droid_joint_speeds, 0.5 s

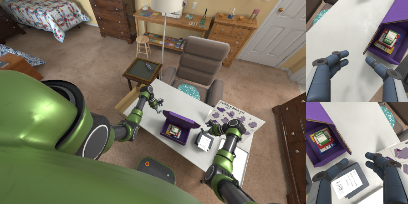R joints 13 13 75 34 -111 9, 558 -208 925, 38 37 -85, 85 -49 17, 40, tips 0 -29 146, 12 28 147, -12 28 147. L joints 10 15 72 35 -111 10, 564 183 925, 35 -39 -85, -88 -46 -15, 40, tips 0 29 146, 12 -28 147, -12 -28 146. Torso joints 791. Base. Camera 97 31 1784, 48 24 -84, 44 -90 0

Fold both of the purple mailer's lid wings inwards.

[-0.17, 0.23, -0.47, 0.06, -0.03, 0.05, 0.68, 0.000, 0.000, 0.000, 0.000, 0.000, 0.000, 0.000, 0.000, 0.000, -0.15, 0.17, -0.39, 0.08, 0.00, 0.08, 0.68, 0.000, 0.000, 0.000, 0.000, 0.000, 0.000, 0.000, 0.000, 0.000, 0.000, 0.000, 0.000, 0.000]
